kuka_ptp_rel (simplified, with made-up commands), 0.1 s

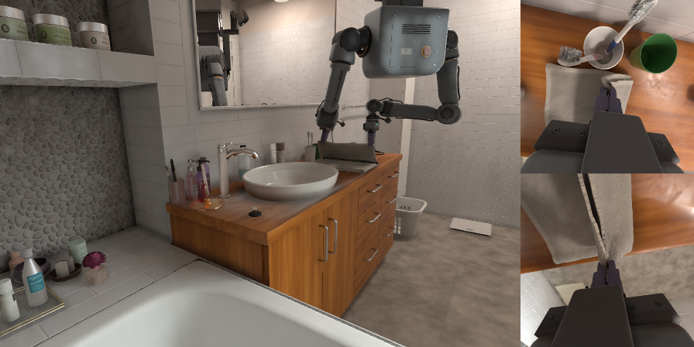R joints -17 5 -38 118 -29 -104 26, 224 -19 309, 1 -1 -100, 65 -76 1, 7. L joints 3 13 -26 104 -4 -95 71, 445 171 308, 20 16 -97, 64 -76 1, 5. Torso joints 580. Base. Camera -1266 916 544, 95 -19 -23, -20 -98 -3

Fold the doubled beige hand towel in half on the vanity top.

R: PTP_REL {A1 1.85, A2 0.87, A3 -4.34, A4 -2.43, A5 0.21, A6 1.55, A7 4.39}
R: GRIP(0.0)
L: PTP_REL {A1 -2.85, A2 1.09, A3 1.69, A4 0.95, A5 0.00, A6 2.02, A7 -0.92}
L: GRIP(0.2)
